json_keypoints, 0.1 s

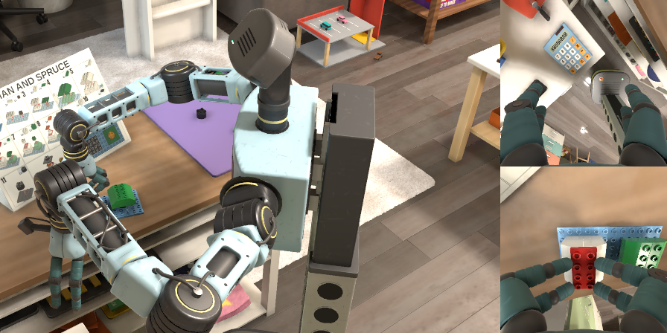R 537 -121 63, -2 2 -100, -89 -47 1, 24, tips 19 -20 108, 19 20 108, -19 20 108, -19 -20 108. L 369 324 286, 0 0 -100, 0 -100 0, 112, tips 19 66 131, 19 -66 131, -19 -66 131, -19 66 131. Base. Camera -25 1112 1231, 8 -77 -63, -99 -13 3
{"right": {"points": [539.2, -122.8, 182.6, 556.8, -110.5, 62.5, 517.8, -131.0, 62.8], "thumb": [18.7, -20.1, 108.3], "index": [18.6, 20.2, 108.5], "middle": [-18.6, 20.0, 108.2], "ring": [-18.6, -20.0, 108.1]}, "left": {"points": [369.2, 324.5, 406.5, 369.0, 258.5, 286.6, 369.0, 390.2, 286.4], "thumb": [18.6, 66.1, 131.1], "index": [18.6, -66.1, 131.0], "middle": [-18.6, -66.1, 131.0], "ring": [-18.6, 66.1, 131.0]}, "base": [0.0, 0.0, 0.000]}

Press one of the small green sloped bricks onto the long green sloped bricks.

{"right": {"points": [539.2, -122.8, 182.7, 557.3, -110.2, 62.6, 517.2, -131.3, 62.8], "thumb": [18.7, -20.8, 109.3], "index": [18.6, 21.1, 108.4], "middle": [-18.6, 21.0, 109.2], "ring": [-18.6, -21.0, 109.1]}, "left": {"points": [369.1, 324.4, 406.4, 368.9, 258.5, 286.5, 368.9, 390.2, 286.3]}, "base": [-0.1, -0.1, 0.000]}
